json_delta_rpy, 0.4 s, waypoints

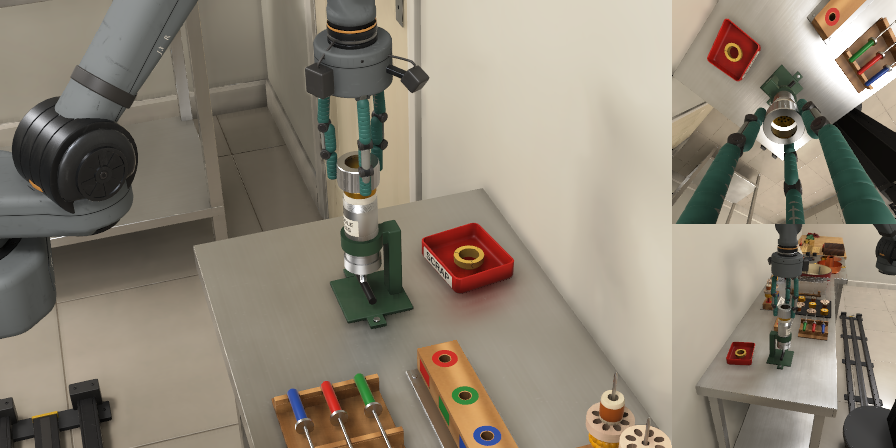R 573 129 220, 0 0 -100, -3 -100 0, 56. Camera 230 -1125 1031, 20 80 -57, 96 -27 -5

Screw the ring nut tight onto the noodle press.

{"arm": {"position": {"x": 0.2, "y": -0.1, "z": -9.7}, "rotation": {"roll": 0.0, "pitch": 0.1, "yaw": 0.0}, "grip": 0.37}}
